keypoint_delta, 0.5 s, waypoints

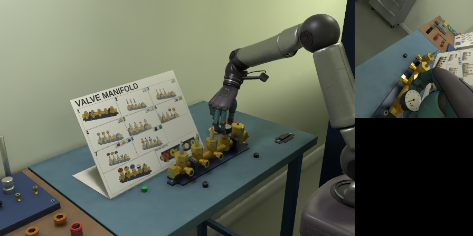R 155 526 1177, 0 100 0, -60 0 -80, 36, tips 14 20 124, 24 71 126, 7 72 125, -10 43 56, -22 42 51. Base. Camera 632, 0 38 92, 100 1 0

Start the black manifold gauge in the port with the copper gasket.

R501502501506499447493499551t502522495i498489498m499490497r500500500l501499501 B500500500
